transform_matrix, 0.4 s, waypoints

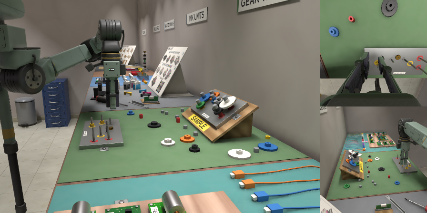R 531 -98 902, -1 -1 -100, -1 -100 1, 24. Base. Camera 505 -1003 1102, 21 95 -23, 98 -21 0
matrix: 1.000 -0.011 -0.007 0.531 -0.011 -1.000 -0.008 -0.098 -0.007 0.008 -1.000 0.902; gripper: 0.024
base: 0.000 0.000 0.000

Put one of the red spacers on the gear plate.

matrix: 1.000 -0.002 -0.002 0.636 -0.002 -1.000 -0.003 -0.035 -0.002 0.003 -1.000 0.881
